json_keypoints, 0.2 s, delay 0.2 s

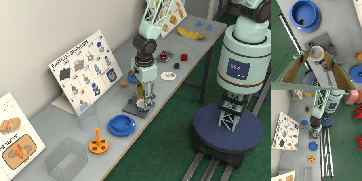R 688 -324 52, 0 0 -100, -53 -85 0, 69. Base. Camera 1810 303 1141, -67 -40 -62, -52 86 0
{"arm": {"points": [688.3, -324.8, 172.4, 711.7, -286.8, 52.4, 664.1, -362.1, 52.4]}, "base": [0.0, 0.0, 0.000]}

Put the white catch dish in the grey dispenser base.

{"arm": {"points": [688.5, -324.1, 168.4, 709.2, -291.0, 48.4, 667.5, -356.9, 48.4]}}
